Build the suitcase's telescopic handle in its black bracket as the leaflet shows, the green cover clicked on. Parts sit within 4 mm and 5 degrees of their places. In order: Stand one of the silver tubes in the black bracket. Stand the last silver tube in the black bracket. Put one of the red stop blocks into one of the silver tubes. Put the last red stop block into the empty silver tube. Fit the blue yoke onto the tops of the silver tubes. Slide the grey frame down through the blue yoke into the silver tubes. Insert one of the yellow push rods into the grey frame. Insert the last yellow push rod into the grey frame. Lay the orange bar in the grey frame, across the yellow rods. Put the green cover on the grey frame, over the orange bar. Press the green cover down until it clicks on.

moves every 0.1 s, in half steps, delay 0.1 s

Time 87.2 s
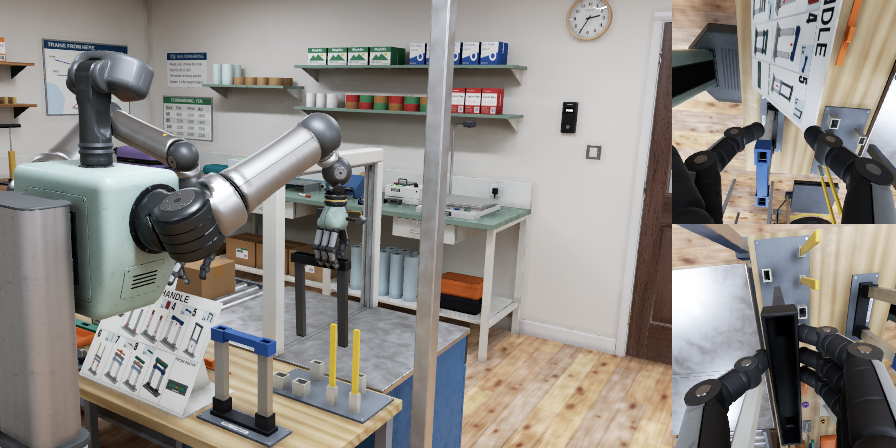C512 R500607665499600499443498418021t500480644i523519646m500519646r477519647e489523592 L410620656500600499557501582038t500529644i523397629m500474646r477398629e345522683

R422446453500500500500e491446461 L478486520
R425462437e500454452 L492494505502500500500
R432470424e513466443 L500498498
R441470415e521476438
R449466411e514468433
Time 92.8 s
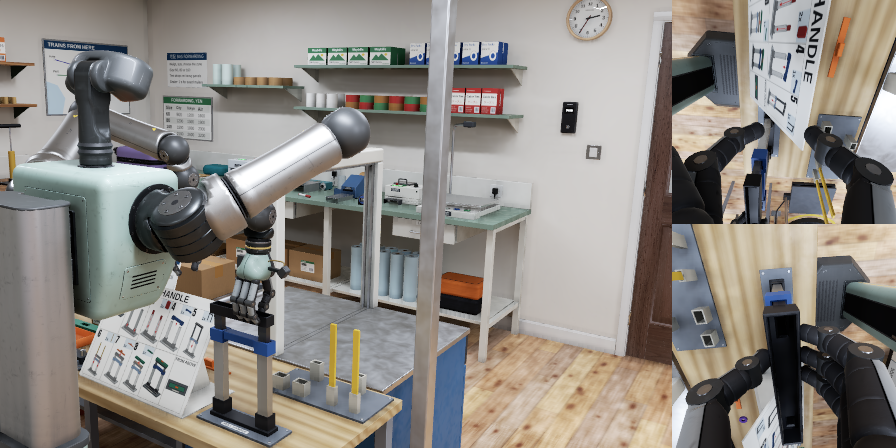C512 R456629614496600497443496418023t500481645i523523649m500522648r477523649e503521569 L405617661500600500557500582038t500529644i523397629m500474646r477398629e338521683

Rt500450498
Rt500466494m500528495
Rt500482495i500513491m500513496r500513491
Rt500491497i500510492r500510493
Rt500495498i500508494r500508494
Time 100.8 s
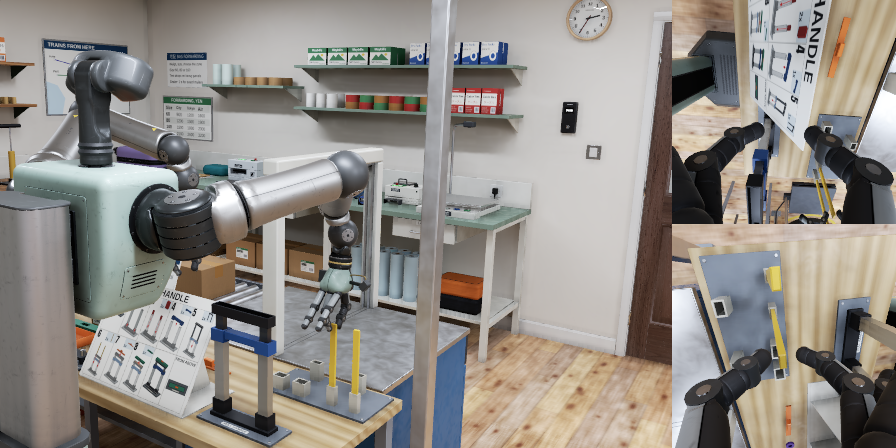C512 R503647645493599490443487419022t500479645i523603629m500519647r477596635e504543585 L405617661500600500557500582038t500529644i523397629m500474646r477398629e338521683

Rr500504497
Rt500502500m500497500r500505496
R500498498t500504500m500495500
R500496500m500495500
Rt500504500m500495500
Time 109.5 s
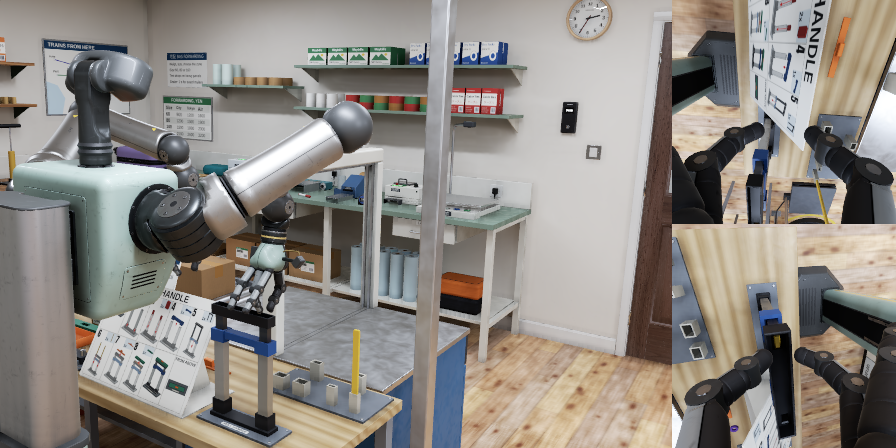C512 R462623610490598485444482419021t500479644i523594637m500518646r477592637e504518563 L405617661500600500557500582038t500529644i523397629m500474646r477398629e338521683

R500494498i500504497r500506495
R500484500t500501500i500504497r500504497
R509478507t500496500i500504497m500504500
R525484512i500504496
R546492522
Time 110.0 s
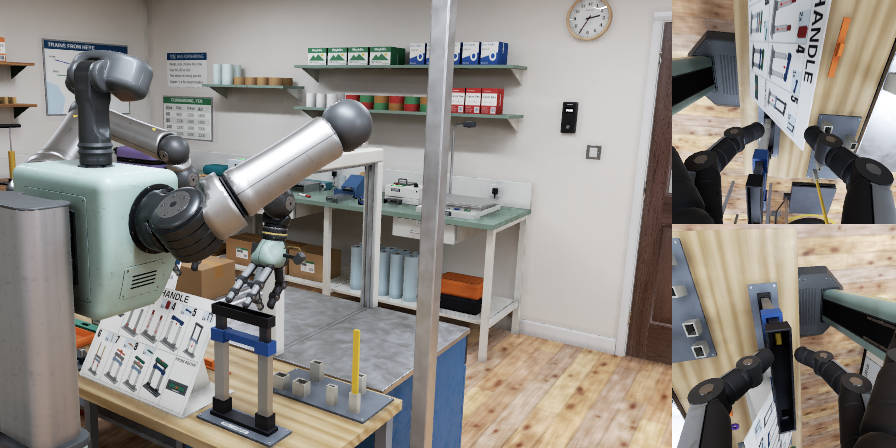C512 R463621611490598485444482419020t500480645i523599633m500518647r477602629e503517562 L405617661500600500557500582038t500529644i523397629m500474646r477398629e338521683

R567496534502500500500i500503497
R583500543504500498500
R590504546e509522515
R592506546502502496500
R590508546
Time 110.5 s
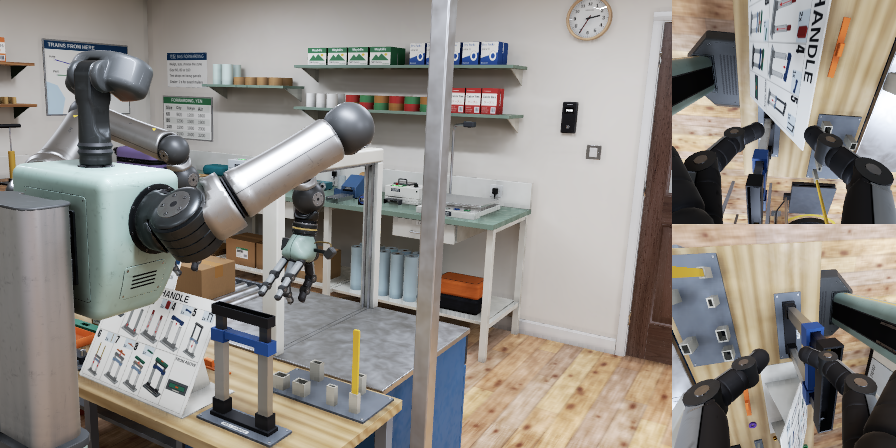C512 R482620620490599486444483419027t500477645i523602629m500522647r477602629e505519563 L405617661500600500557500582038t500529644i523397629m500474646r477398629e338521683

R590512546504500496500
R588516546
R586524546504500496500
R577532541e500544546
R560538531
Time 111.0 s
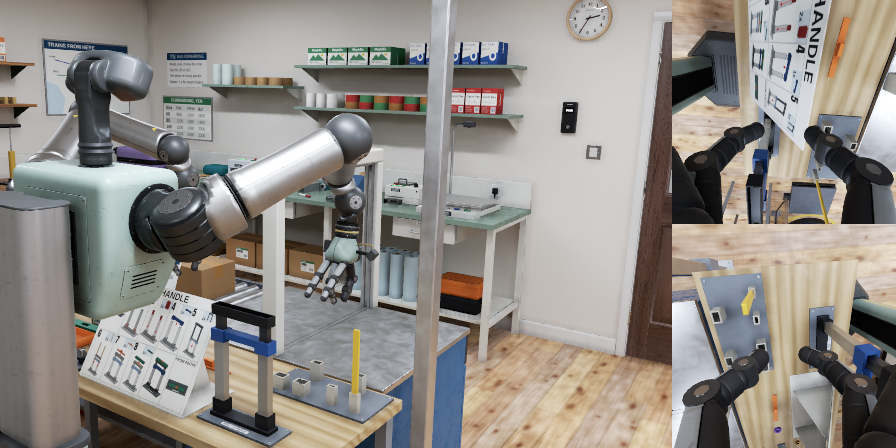C512 R508625633492599489444486419027t500477645i523602629m500522647r477602629e504525572 L405617661500600500557500582038t500529644i523397629m500474646r477398629e338521683

R537538517502500498500
R517526508
hold
hold
R496498498
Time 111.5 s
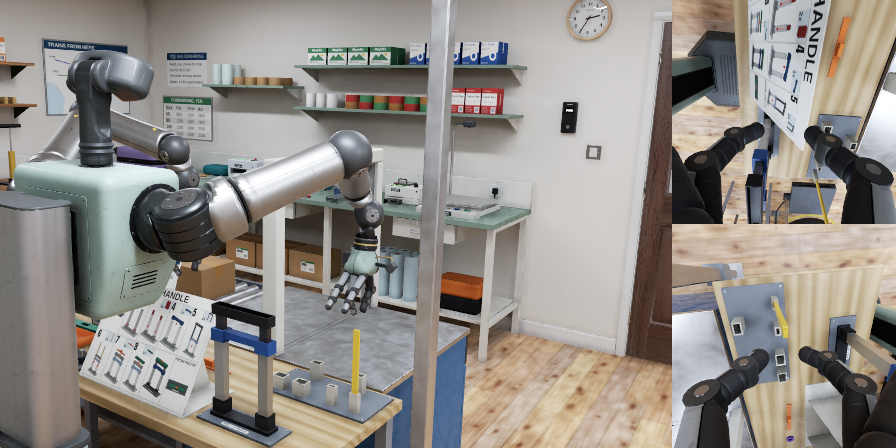C512 R518633638492599490444487419027t500477645i523602629m500522647r477602629e505532578 L405617661500600500557500582038t500529644i523397629m500474646r477398629e338521683

hold
R498510498t500502499m500496499
R499528494t500509497i500497503m500486495r500498502e510530503
R497542488t500503499i500500501m500496499r500500499e514538499
R497548486t500509498i500496503m500488496r500498502e512536501
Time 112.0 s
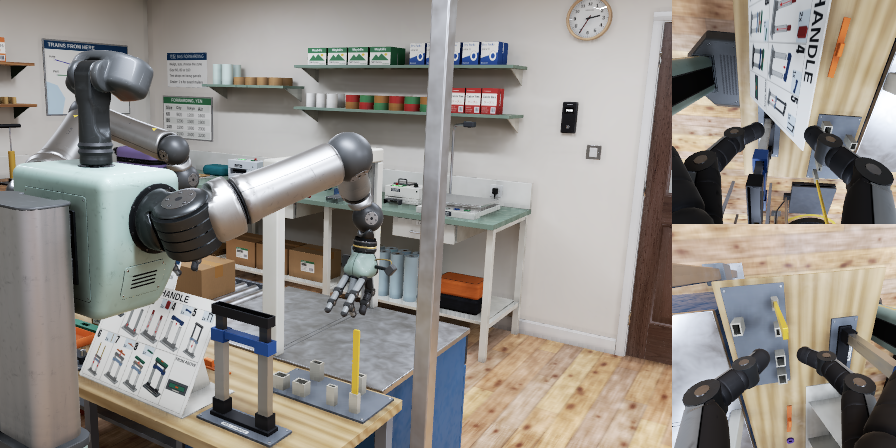C512 R518635638493599490443487418021t500478644i523602629m500518646r477602630e506535577 L405617661500600500557500582038t500529644i523397629m500474646r477398629e338521683

R497542490t500498501i500501499m500506502r500501499
R497536494i500502498r500503497
R496522496i500503498r500503497e504524504
Rt500497501i500504496
Ri500503497r500503497
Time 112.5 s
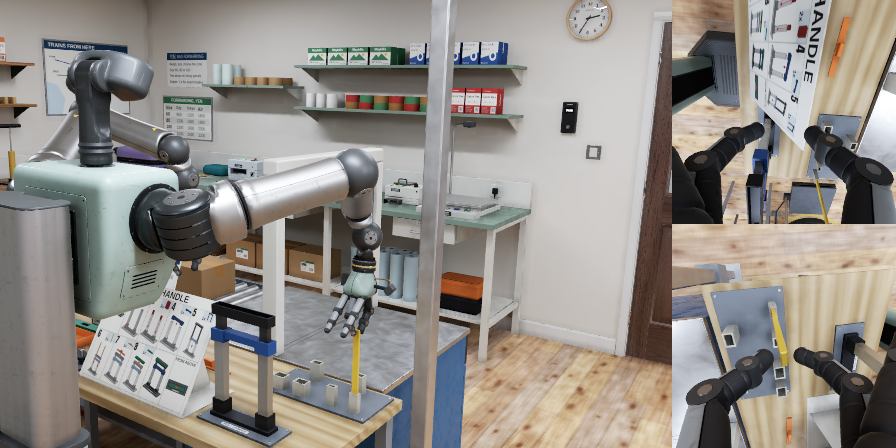C512 R517646636493599490443487419019t500480644i523600632m500518646r477601631e508542577 L405617661500600500557500582038t500529644i523397629m500474646r477398629e338521683

R498498498i500502498
hold
Rt500503500m500497500r500503498 L507498507t500498500m500501500
Rt500505500m500496500 L528496522t500493499i500502502m500512497r500502502
L545502542t500500501i500500501m500501500r500499500
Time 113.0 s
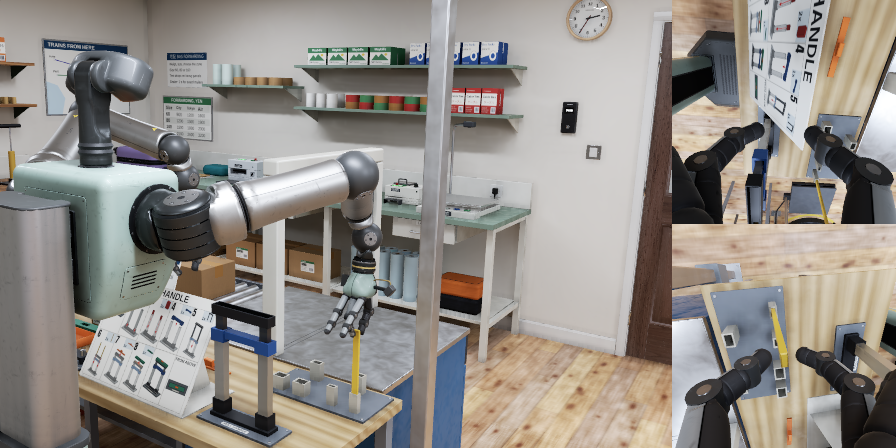C512 R517646635493599490443487419021t500479645i523603629m500519646r477601631e509543577 L406617662500600500557500582037t500528644i523397629m500474646r477398629e338521683

Rt500505500m500496500 L557512563t500496500m500506499r500500501
Rt500504500m500496500 L560522577t500501501m500495502r500499499
Rt500504500m500496500 L555530583500502500500e554520503
Rt500504500m500496500 L551538587i500499499m500496501e556522501
Rt500504500m500496500 L545546586500504498500t500501500
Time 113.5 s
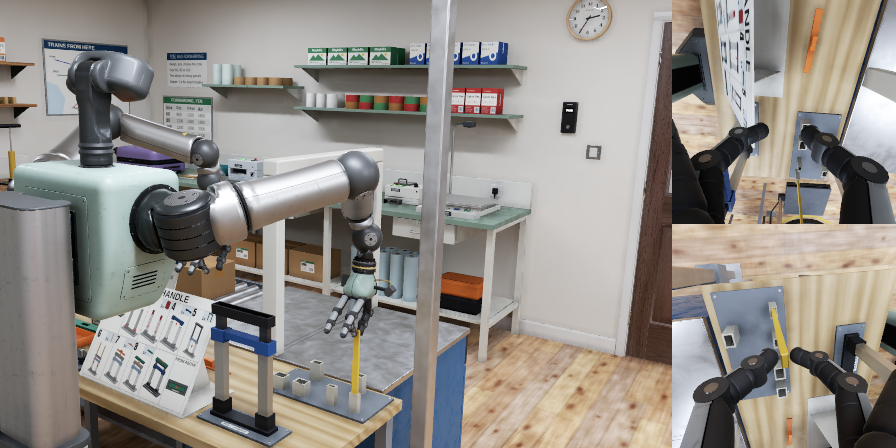C512 R517647636493599490443487419009t500486645i523603629m500513646r477602629e509543577 L421621679499600499558501582031t500526645i523399630m500477646r477398629e350525683

R496492498t500504500m500496500 L535558579
R498482498t500501500m500499500 L522568570500504500500
R498470498t500516492i500497503m500475486r500497503 L505582555
R498460498t500531480i500494505m500456465r500494505 L487594537502504498500
R496452500t500540468m500448446 L472598522500504498500
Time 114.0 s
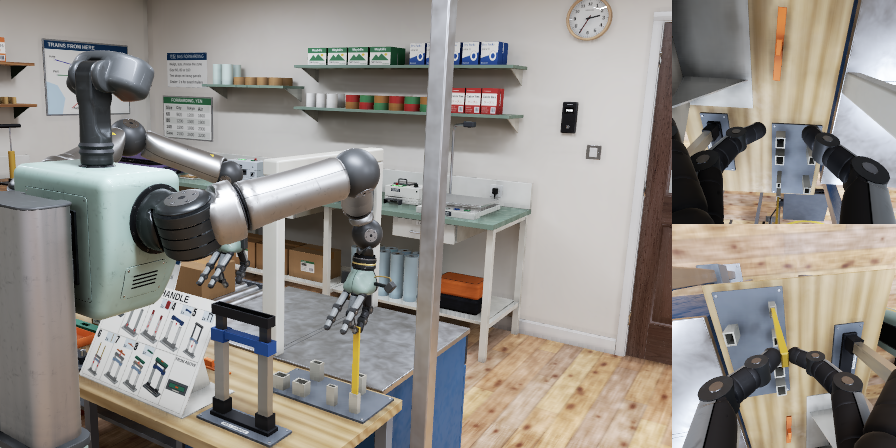C512 R518643635493599490443487418002t500489645i523602629m500509646r477602629e509541576 L429639700498600498560503580034t500526645i523399630m500475647r477397629e362536685

R496442498i500494505r500494505 L461600513e490570519
R484438499i500494505r500494505 L457598508500502500500e487570517
R462440497t500537470i500493505m500448447r500493505 L453600506500504500500e487570513
R442440493t500537471i500493505r500493505 L457594504e481574512
R431434488e485454489 L461580505500502500500e483566507
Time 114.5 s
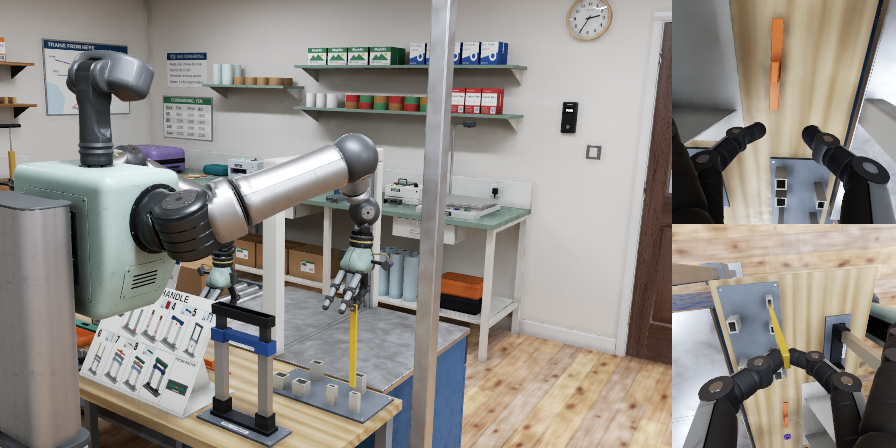C512 R514629635493599490443488418000t500492643i523593637m500509645r477593637e507533573 L419667704498600497563504578034t500526645i523399630m500475647r477397629e359554690

R425428486i500495503r500495503e479446488 L469562505
R423424483e473440490 L478542502
R427424486498502500500e469440491 L490518501
R431424486i500497502r500497502e466446493
R431422488e461442491 L498500498
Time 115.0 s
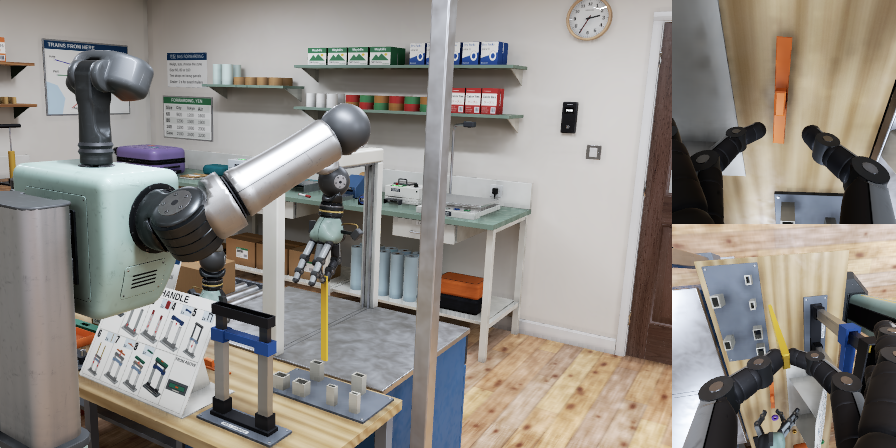C512 R494610633493599490443488419000t500492643i523586642m500509645r477586642e502518567 L412682705498600497564504577034t500526645i523399630m500475647r477397629e356564691

R433420490e460444493
R432418492e455444492
R432420492i500501499r500501499e450444494
R430420494e452452496
R430422494e448454496
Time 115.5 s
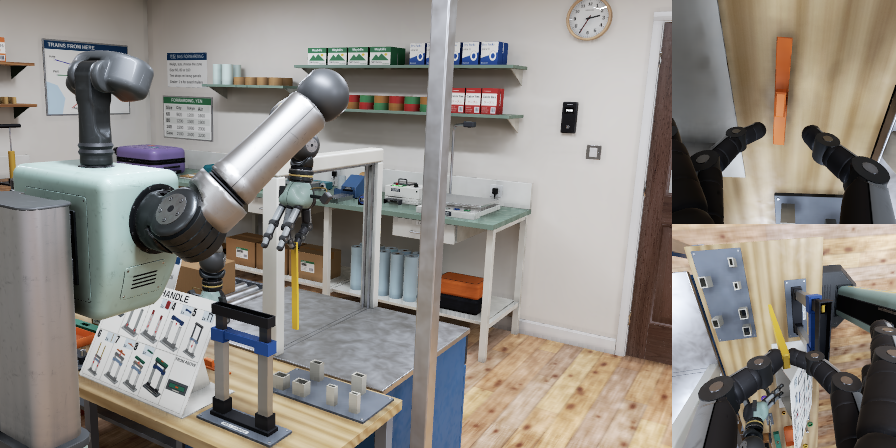C512 R476588631493599490443488419000t500492643i523584643m500509645r477584643e490502563 L412682705498600497563504577034t500526645i523399630m500475647r477397629e356565691

R428428496i500498501r500498501e442454497
R422432497e446462501
R416442499
R408456498
R408478498
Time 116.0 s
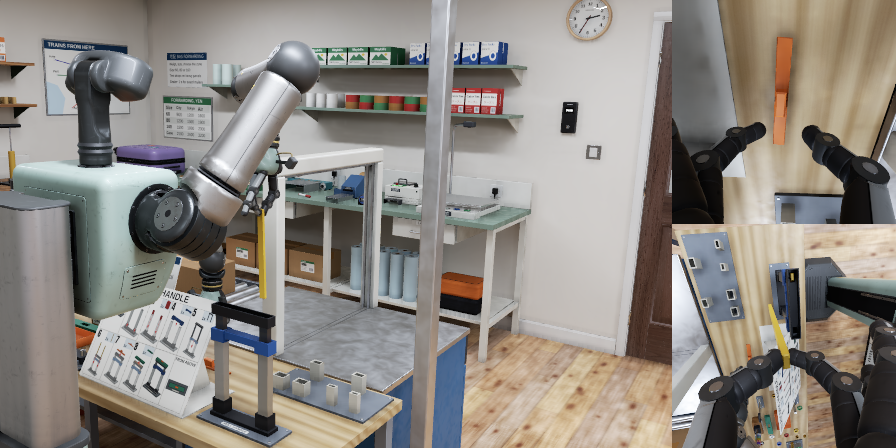C512 R455569630493599490443488419000t500492643i523583643m500509645r477583643e477491562 L412682705498600497563504577034t500526645i523399630m500475647r477397629e356565691

R418502497
R432514496
R456516496
R476512496 L500498498
R490506495
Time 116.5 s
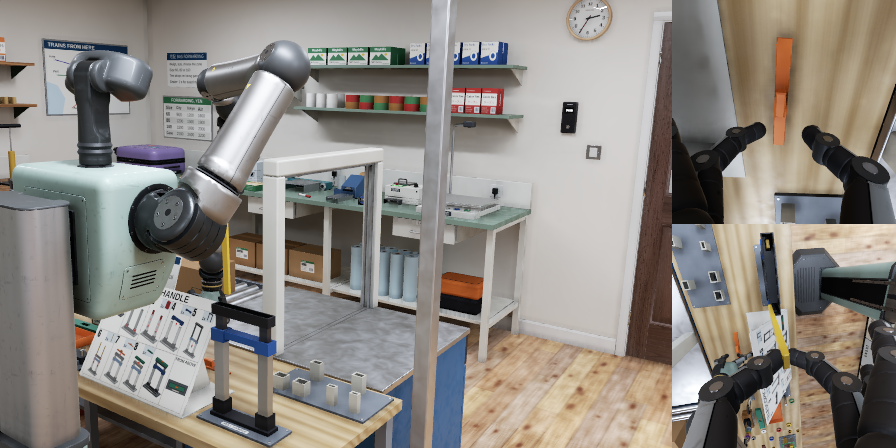C512 R435569631493599490443488419000t500492643i523583643m500509645r477583643e474491568 L412682705498600497563504577034t500526645i523399630m500475647r477397629e356565691

hold
hold
R500498498
R498502498498498500500 L498510498t500497500m500504500
R498506498496496502500 L494532496t500495499i500499499m500508498r500501501
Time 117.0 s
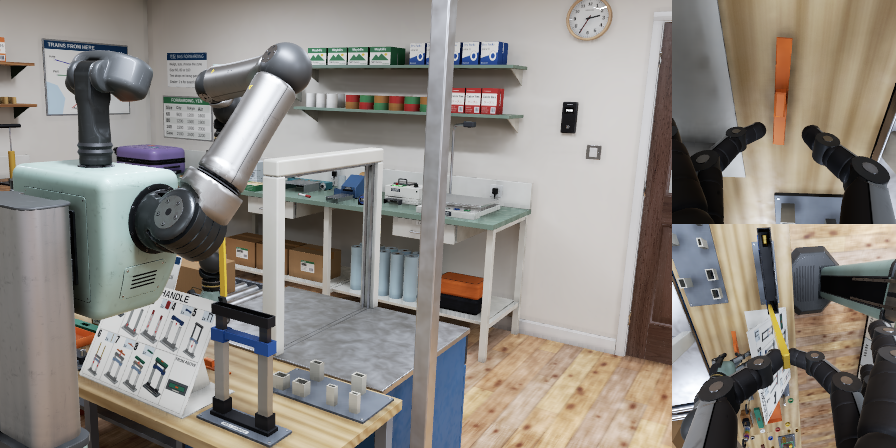C512 R434570630493599490443487419000t500492643i523583643m500509645r477583643e474492568 L412682705498600497563504577034t500526645i523399630m500475647r477397629e356565691

R498514500496496504500 L493550493500498500500t500480493i500501501m500529488r500505504
R498524498 L493558493t500498500i500499498m500501500r500500501
R500528496 L495554494t500490497i500499499m500513496r500502501
R500526496 L496544496t500507503i500497497m500486506r500497498
R498522496 L498528496i500497497
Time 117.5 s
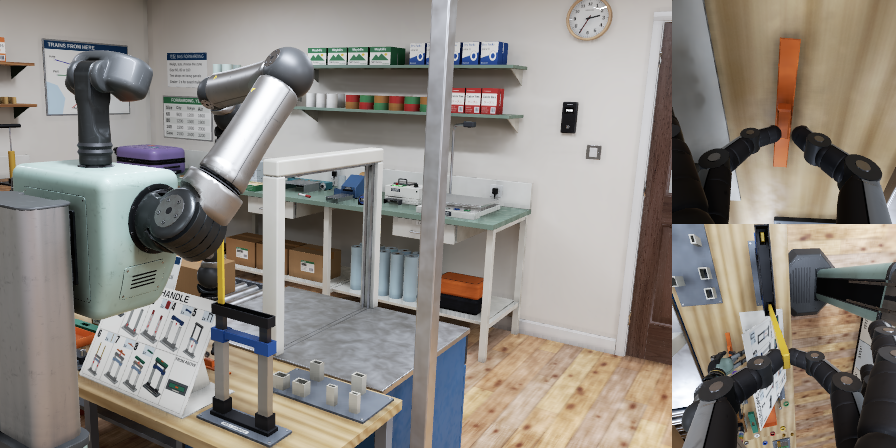C512 R434575631491599487445484418000t500492643i523583643m500509645r477583643e476494571 L410695704498600496563504578011t500517643i523400632m500489643r477399631e358573690

R498516496t500536472i500499500m500448446r500499500e504504504 Lt500507503i500496496m500487504
R500512496 Lm500494501
R500514496i500498501r500498501 Lm500498500
R498512496i500497501r500497501 Lt500501500
Lm500501500
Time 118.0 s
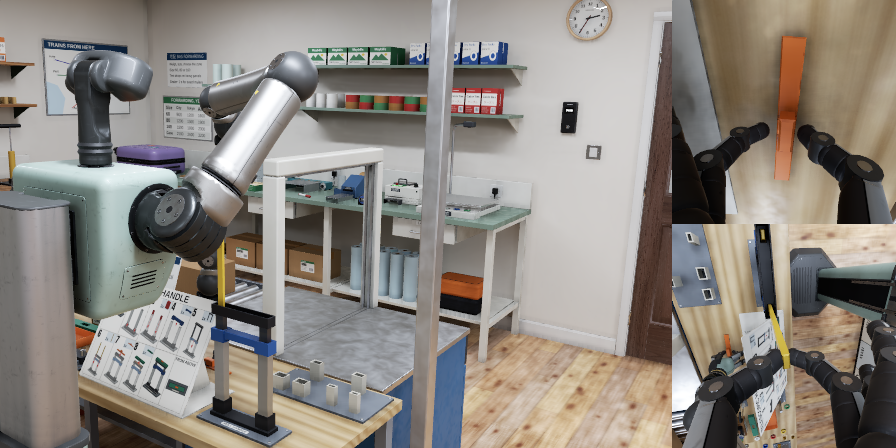C512 R434580630491599487445484418000t500492643i523581644m500509645r477581644e477496573 L410699704498600497563504578027t500522645i523400632m500478647r477397629e358576689

hold
hold
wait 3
R502498498
hold
hold
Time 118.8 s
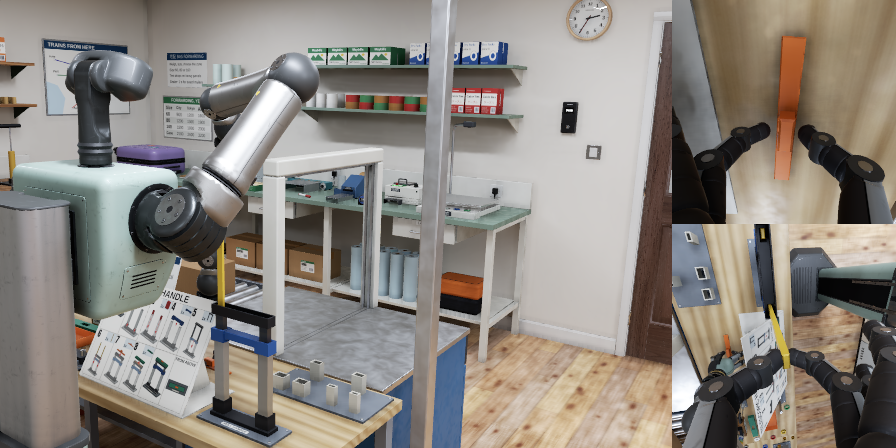C512 R434580631491599487445484418000t500492643i523578645m500509645r477578645e478496573 L410699704498600497563504578026t500523645i523400632m500479647r477397629e358576689

hold
R498524496
R498552496
R500568496
R500570496
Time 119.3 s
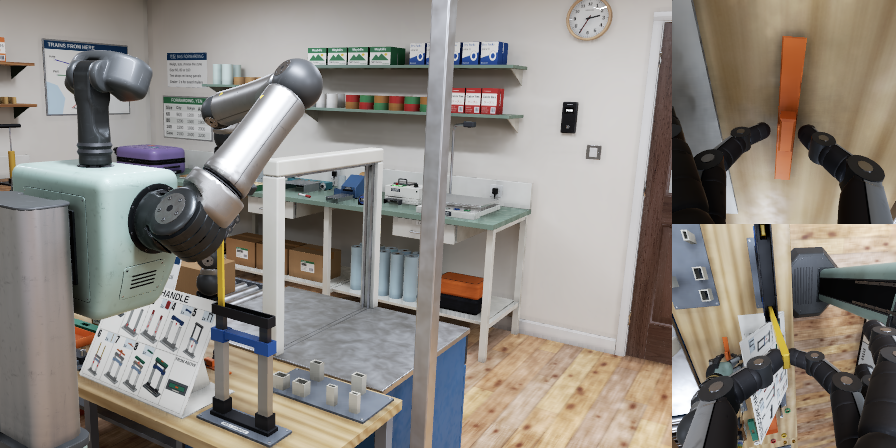C512 R434588630492599487445484418000t500492643i523578645m500509645r477578645e480499575 L410699704498600497563504578026t500523645i523400632m500479647r477397629e358576689

R500574496
R498574496e514532529
R498574496
R498572496
R498570496
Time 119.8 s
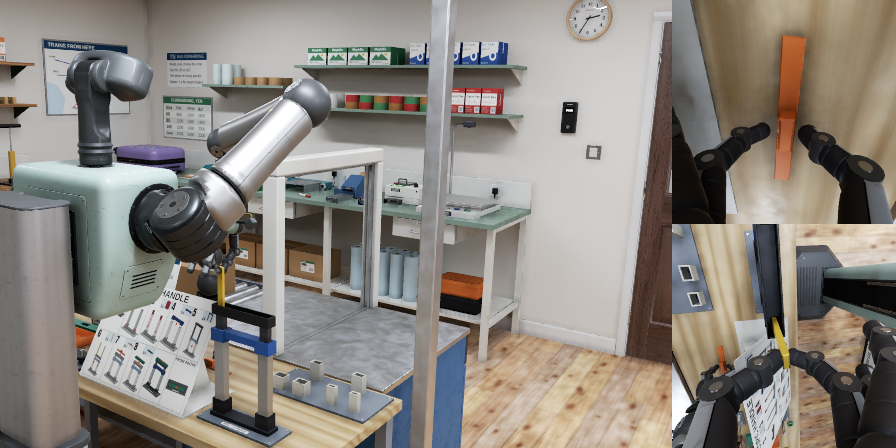C512 R434609630492599487445484418000t500492643i523578645m500509645r477578645e484508583 L410699704498600497563504578026t500523645i523400632m500479647r477397629e358576689

R500566496
R500550498
R500534498502500500500
R500516498
R498504496
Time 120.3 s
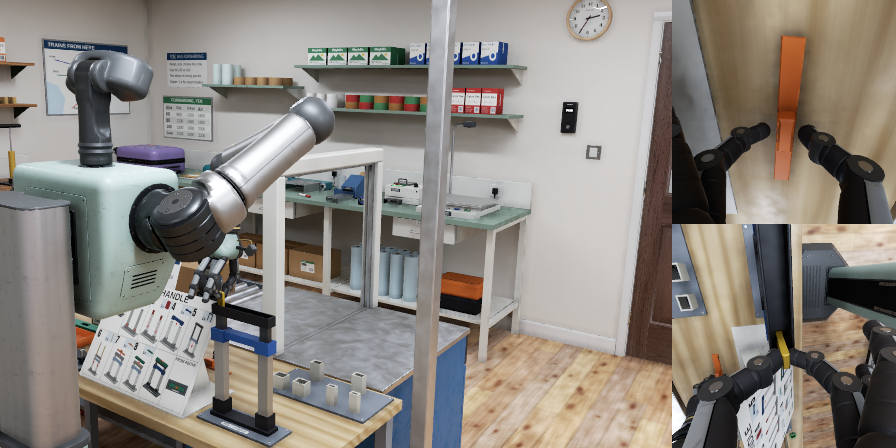C512 R434623630492599487445485418000t500492643i523578645m500509645r477578645e486517590 L410699704498600497563504578026t500523645i523400632m500479647r477397629e358576689

hold
Rt500536473i500499500m500448445r500499500
Rt500529481m500455462 Lt500498500i500497497m500502500
Rt500511495i500501500m500481491r500501500 L500498500t500495500m500505500
R500500498t500499500i500501500m500499500r500501500 L502496500m500505500
Rm500501500 Lt500495500m500505500
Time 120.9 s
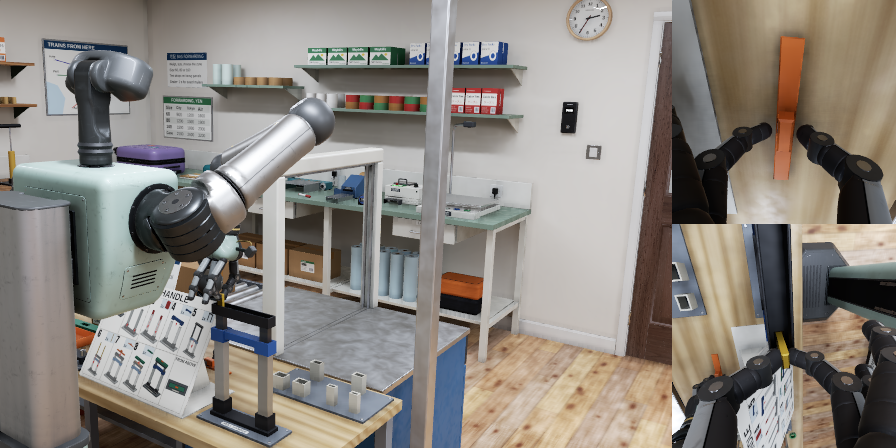C512 R434623630492599487445485418001t500491643i523578645m500509646r477578645e486517591 L410699704498600497563504578021t500520645i523401632m500482647r477397629e358576689

R500498496t500500499 Lt500495500m500505500
R500488498t500500499m500500499 Lt500489496i500498498m500516493r500502501
R502478498t500498499m500501499e497484490 Lt500499500i500496497m500501500r500501500
R515476491t500494500i500508496m500505500r500508496 Lt500496498m500506498r500501500
R530478480502500498500t500492501i500514492m500507500r500514492 L498496498t500488495i500499499m500517493r500503503
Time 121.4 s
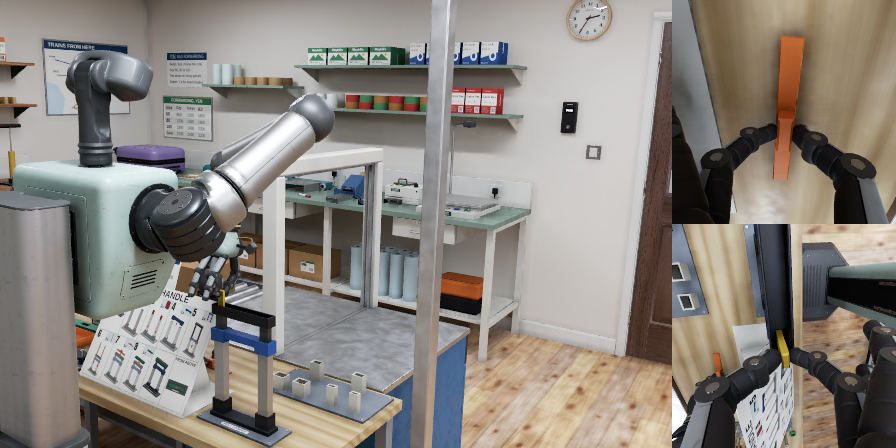C512 R434620631492599487445485418006t500488643i523579645m500512646r477579645e486515589 L411699704498600497563504578011t500516645i523400632m500487646r477399630e359576689

R551480470504500498500i500516491m500505501r500516491 L498486496t500480491i500504503m500530484r500503503
R570484462504500496500i500513491r500513491 L500476496t500478489i500506505m500532481r500506505
R582488455504500496500t500498501i500511492r500511492 L504470498t500480490i500506505m500530483r500506505
R584490453506500497500i500505496r500505496e539494423 L508468499t500482491i500506505m500527485r500506505
R584492453506500495500i500507494r500507494e535494421 L512456499t500484493i500507505m500525487r500507505
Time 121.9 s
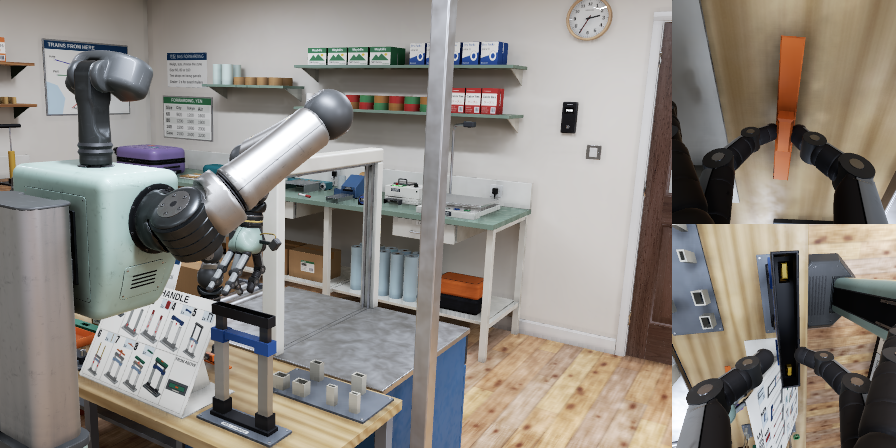C512 R451616622494599491445489417019t500481644i523597634m500518646r477597634e495513575 L411694704498600497563504578008t500514644i523404635m500489646r477404635e357573690

R586494453506500495500i500504496r500504496e535504419 L518440500500498500500i500506504m500524488r500507504
R586496451506500495500e535512417 L524420498t500485494m500523489r500507504
R582498453506502495500e537526421 L528406496t500486494i500504503r500507504
R578498456504502494500i500501499r500501499e539538425 L533396495i500505503m500522489r500507504
R571498462504500496500 L533400493500498500500t500487494i500504502m500520490r500507504
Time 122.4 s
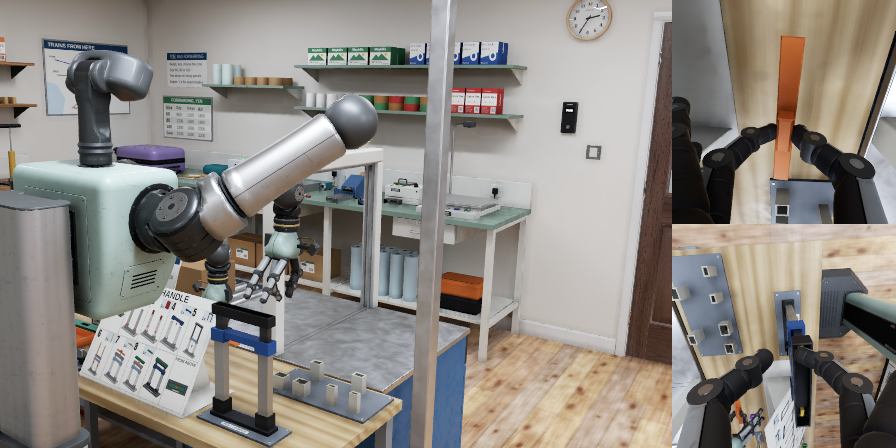C512 R475615609498600498444497417019t500481645i523602629m500518646r477602629e505515550 L417674704498600497562504578008t500514644i523412640m500488646r477414641e358562690

R557498471502500496500 L535400489t500488495i500500499m500519491r500506503
R536498479502500496500 L533402485i500501500r500505502e521442488
R517498489 L534400481i500504502m500518491
L532404473500498502500i500506503m500518492
L533408461t500489496
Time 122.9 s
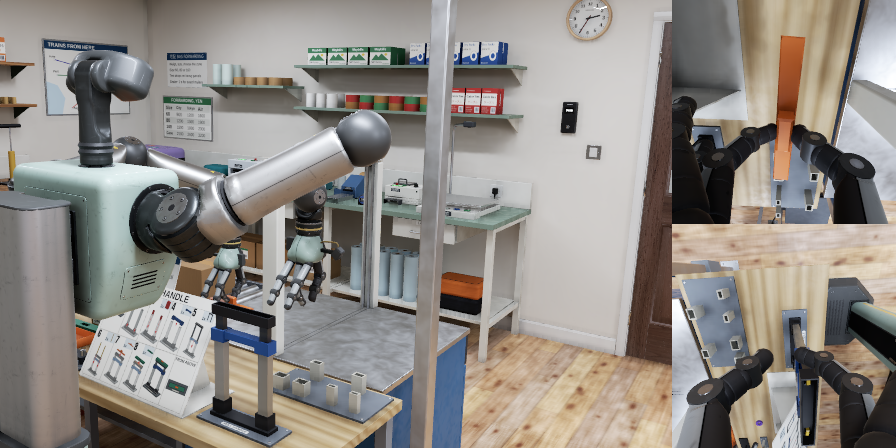C512 R486615603500600500444500417019t500481645i523603629m500518646r477603629e510521537 L428647700498600497561503579009t500514644i523417643m500488646r477422645e361546688

L532412451500498500500e526444476
L528422436i500503501e522442474
L525430424500498500500e523440470
L516442411t500490496m500516493e518446471
L508454404m500515493e512462479
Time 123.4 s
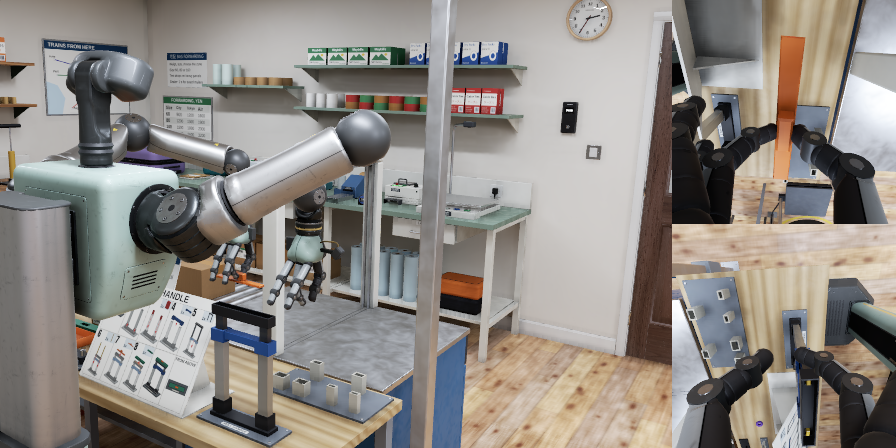C512 R486615603500600500444500417019t500481645i523603629m500518646r477603629e510521537 L436625684498600498560503580009t500514645i523422645m500488646r477423645e366531682

L502464402498498500500t500491496e510474483
L499470400m500514494e512464475
L493474397e514466475
L489478397500498502500t500490496m500515493e516478481
L487480395e519488484
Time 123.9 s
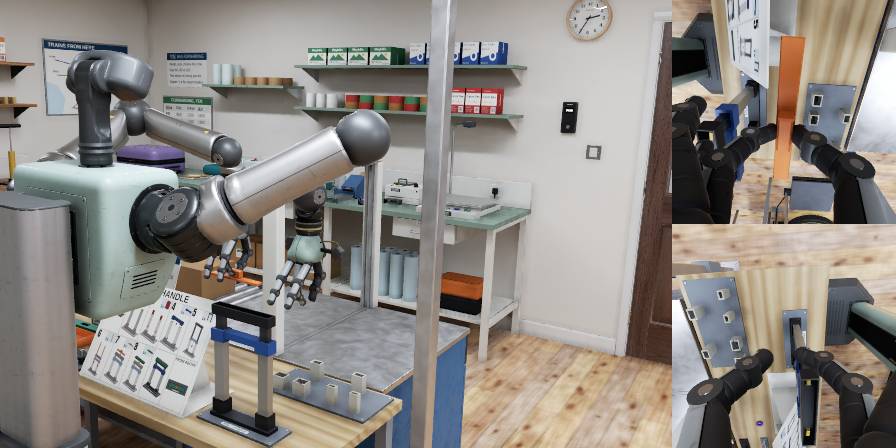C512 R486615603500600500444500417019t500481645i523603629m500518646r477603629e510521537 L437616656498600498559503581009t500515644i523423645m500488646r477423645e368520675

L487482396m500516493e521492484
L487486395498498500500e526492480
L489490397
L494498401
L499508414
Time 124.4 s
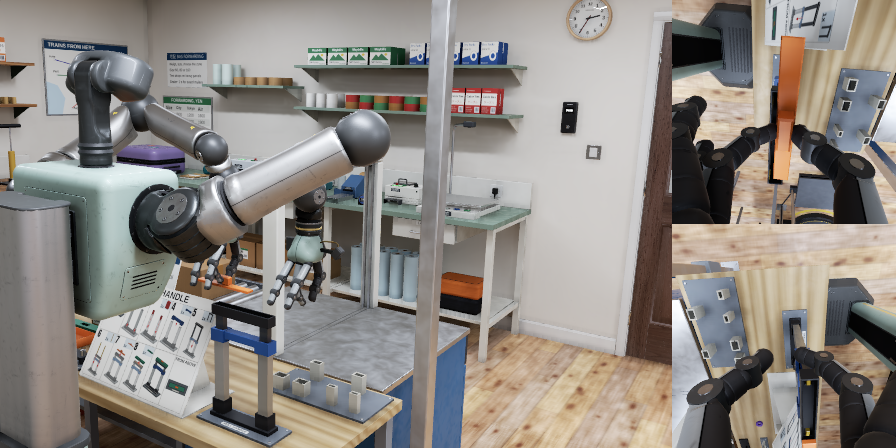C512 R486615603500600500444500417019t500481645i523603629m500518646r477603629e510521537 L435613628498600497557503582009t500514644i523423645m500488646r477423645e375517670

L503516436
L507520460
R496498500 L506514482
hold
hold
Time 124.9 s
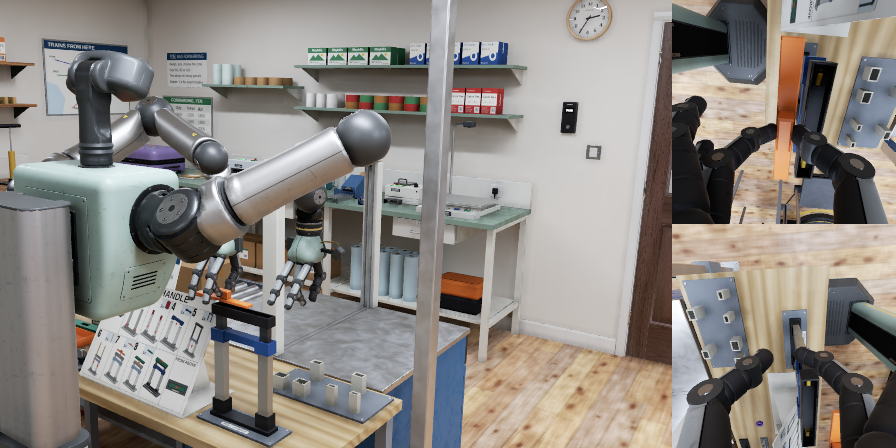C512 R487616603500600500444500417019t500481645i523603629m500518646r477603629e510521537 L437617615498600497557504582009t500514644i523423645m500488646r477423645e385520664

hold
hold
hold
hold
R496498502 L496498502
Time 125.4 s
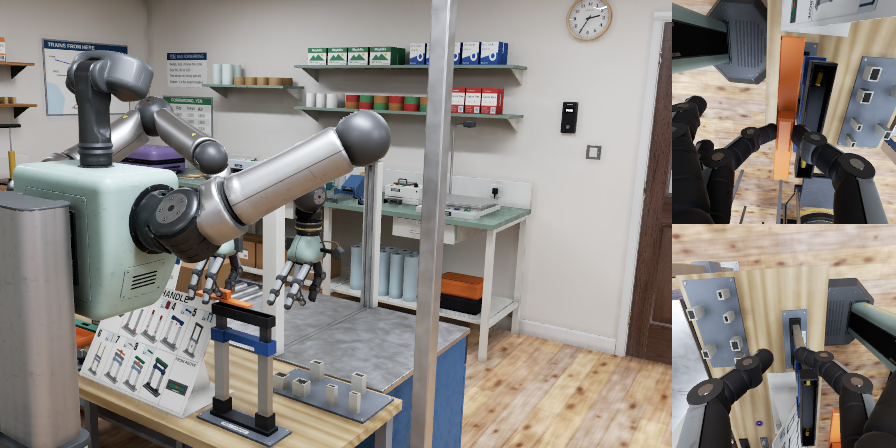C512 R486615603500600500444500417019t500481645i523603629m500518646r477603629e510521537 L436617615498600497557504582009t500514644i523423645m500488646r477423645e385520665

hold
hold
hold
hold
L514504503
L531508511
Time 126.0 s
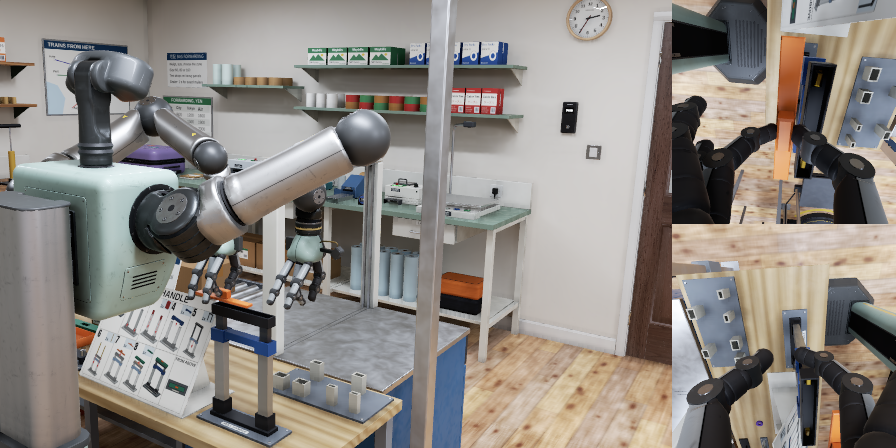C512 R486615603500600500444500417019t500481645i523603629m500518646r477603629e510521537 L436617616498600497557504582009t500514644i523423645m500488646r477423645e385520665

L541508514498498502500
L539510513
L529514511
L515516507500500500500
L504516502
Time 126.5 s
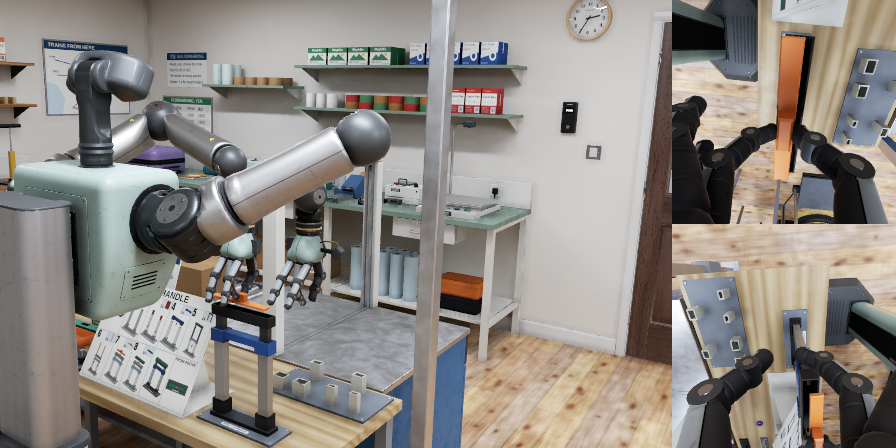C512 R487615604500600500444500417019t500481645i523603629m500518646r477603629e510521537 L446620619497600496557506582009t500514644i523423645m500488646r477423645e390522662

L498514500
L496514500
L496514500
L496512500
L498510500
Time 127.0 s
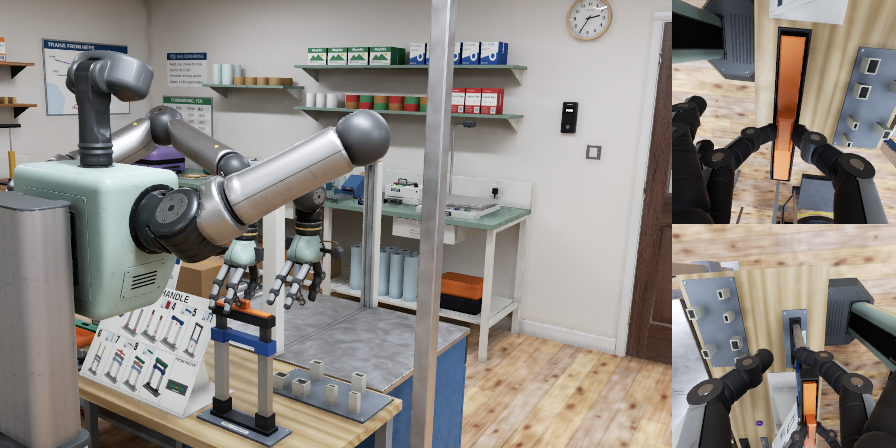C512 R486615603500600500444500417019t500481645i523603629m500518646r477603629e510521537 L447624619496600496556506582009t500514644i523423645m500488646r477423645e392525662

Le504498494
L496500498
hold
hold
hold
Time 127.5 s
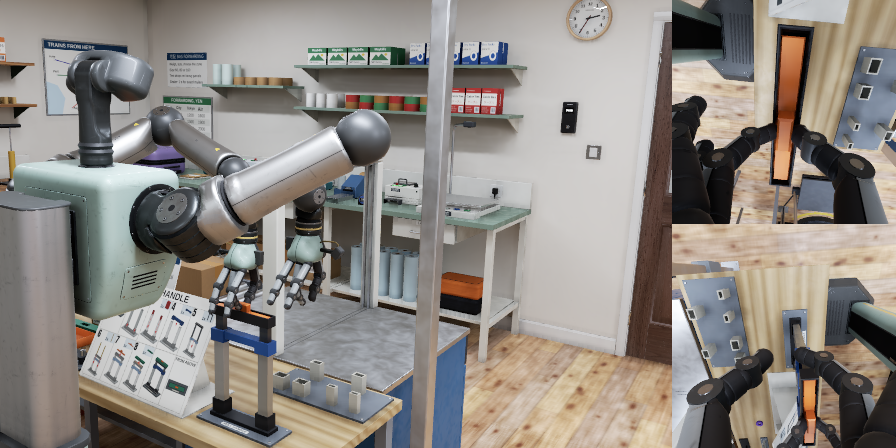C512 R486615603500600500444500417019t500481645i523603629m500518646r477603629e510521537 L447626619497600496557506582009t500514644i523423645m500488646r477423645e392525662

hold
Lt500492497m500512495
L496500500t500497499m500504498
Lt500501500m500499500
hold
Lt500501500
Lt500501500m500499500
Lt500503500m500497500
Lt500507500i500492496m500492500r500492496
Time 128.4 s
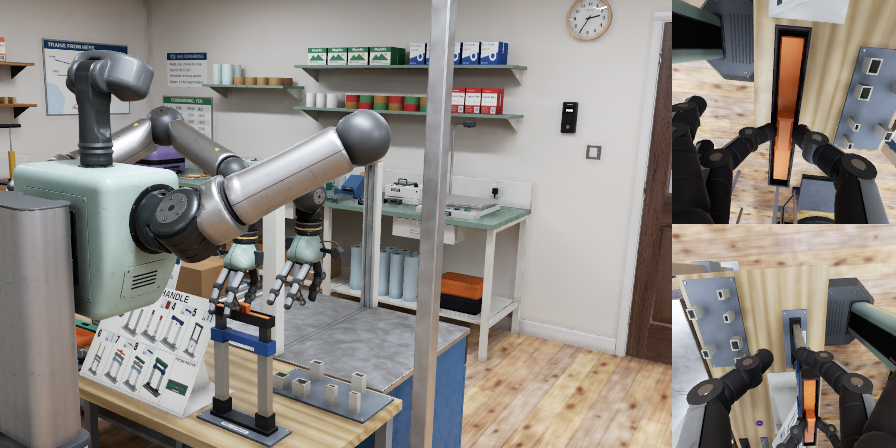C512 R486615603500600500444500417019t500481645i523603629m500518646r477603629e510521537 L447626619497600496557506582013t500516645i523423645m500486646r477423645e392525662

Li500486492m500492500r500486492
Lt500504500i500486492m500495500r500486492
Li500487491r500487492
Li500490493r500490493
Li500492495r500492494
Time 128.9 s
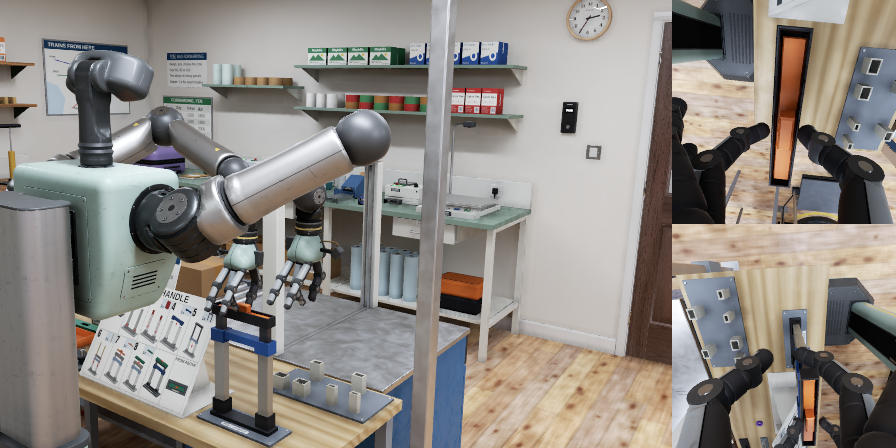C512 R486615603500600500444500417019t500481645i523603629m500518646r477603629e510521537 L447626619497600496557506582026t500522645i523408637m500479646r477408637e392525662

L496500500i500495497r500493495
L496498500i500495496
L496490500r500497498
L498482500i500497497r500499499
L498476500
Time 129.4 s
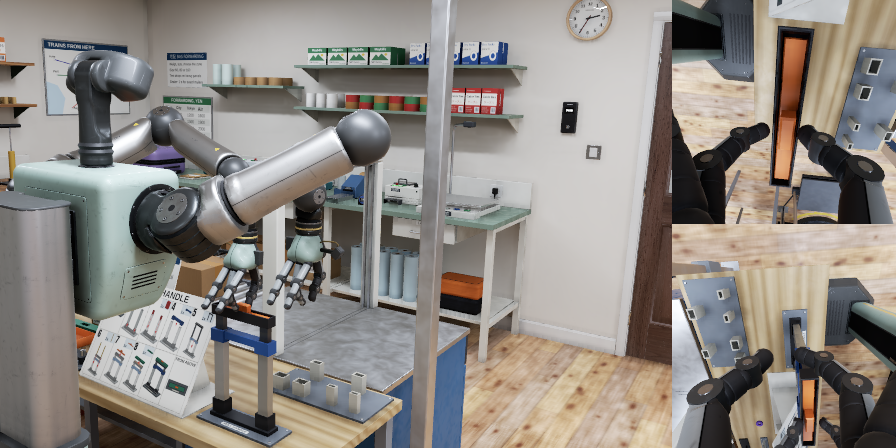C512 R486615604500600500444500417019t500481645i523603629m500518646r477603629e510521537 L447625619497600496557506582026t500522645i523400631m500479646r477398630e392525662

L500472502
L505472510i500496497r500498498
L514474523502500498500
L527480540i500498498
L535488555502500496500
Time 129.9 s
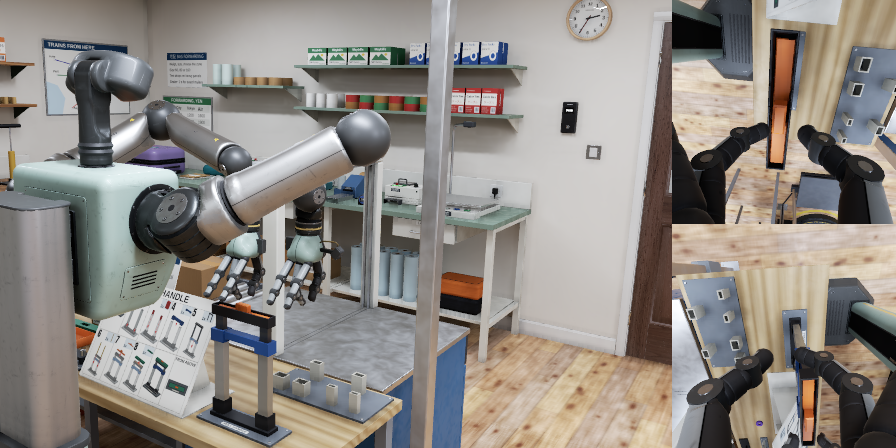C512 R486615603500600500444500417019t500481645i523603629m500518646r477603629e510521537 L449619622497600496557505582026t500522645i523398630m500479646r477399631e390521661

L541492562504500496500
L539494562504500496500
L530496545504502496500
L521498532
L509498517
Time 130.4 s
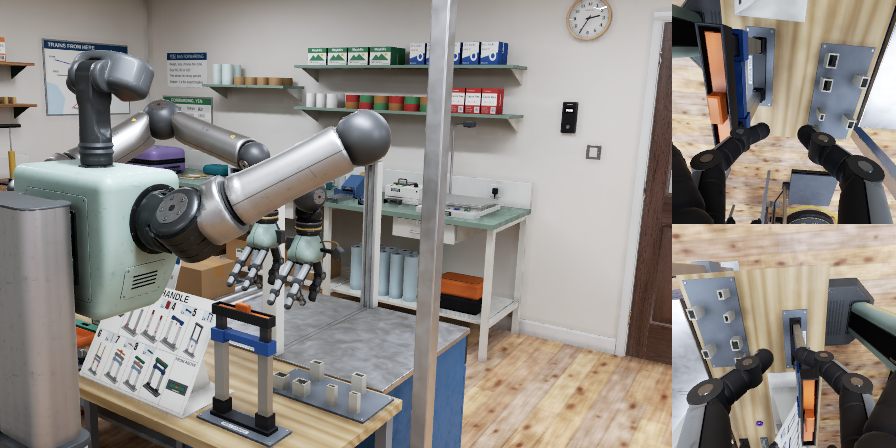C512 R486615604500600500444500417019t500481645i523603629m500518646r477603629e510521537 L460617637499600499557501582026t500522645i523398629m500479646r477399631e391521660

hold
hold
hold
B501503500
B503512500
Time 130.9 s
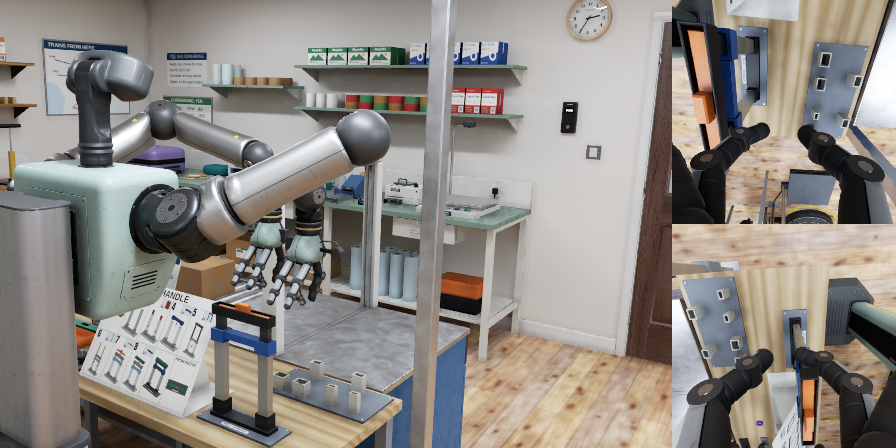C512 R486615604500600500444500417019t500481645i523603629m500518646r477603629e510521537 L461617639500600500557500582026t500522645i523398629m500479646r477399631e392521660

B507526500
B511539500
B515549501
B516554501
B517557501
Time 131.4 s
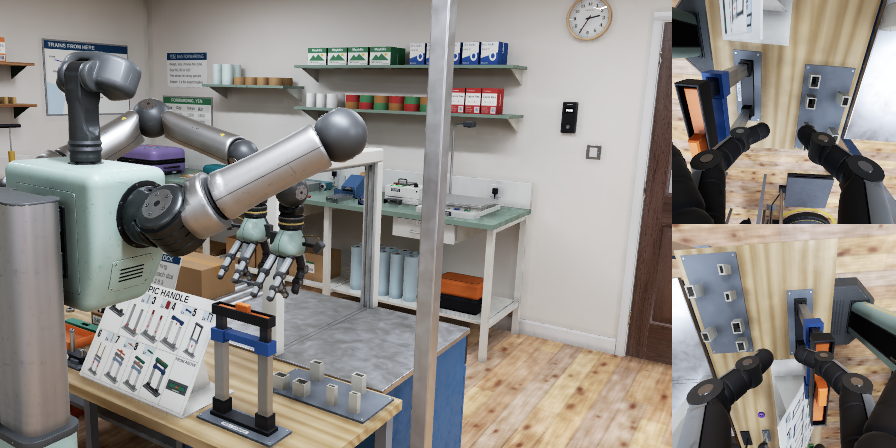C512 R474615619500600500444500417019t500481645i523603629m500518646r477603629e499520552 L448617655500600500557500582026t500522645i523398629m500479646r477399631e381521673

B517557501
B515551500
B513544500
B510534501
B506522501
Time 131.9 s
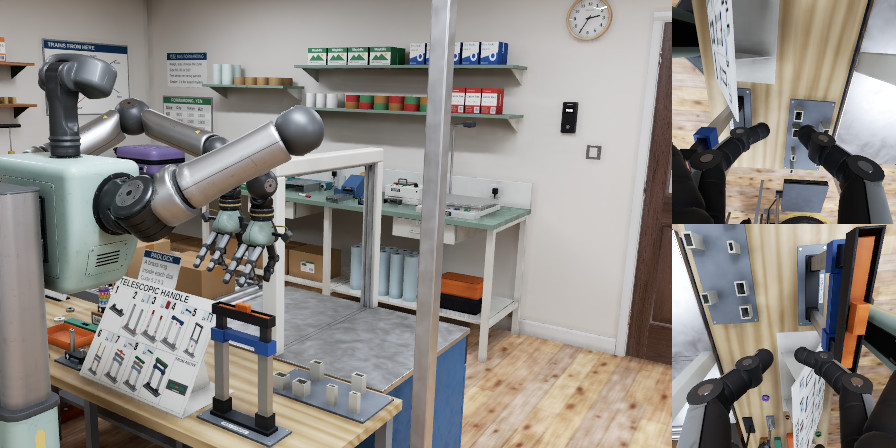C512 R455615642500600500444500417019t500481645i523603629m500518646r477603629e481521574 L430617678500600500557500582026t500522645i523398629m500479646r477399631e363521696

hold
hold
hold
hold
hold
